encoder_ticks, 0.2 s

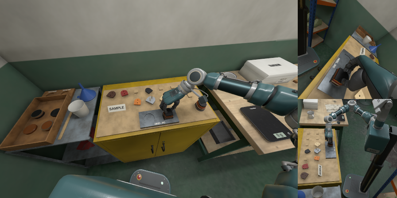R joints 92 42 -102 102 122 -61 -65, 449 -34 89, -1 -1 -100, -39 92 -1, 20, tips 15 29 125, 24 64 126, 6 64 125, -10 40 66, -21 39 59. Torso joints 742. Base. Head 12 51. Camera 129 12 558, 62 13 -78, 20 -98 0
3091,2530,890,3207,3439,1358,1311,20,15,29,125,24,64,126,6,64,125,-10,40,66,-21,39,59,742,0,0,2048,2181,2626

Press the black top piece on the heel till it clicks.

3087,2530,889,3206,3437,1361,1309,13,15,30,125,24,62,126,6,63,125,-10,41,66,-20,39,59,742,0,0,2048,2181,2626
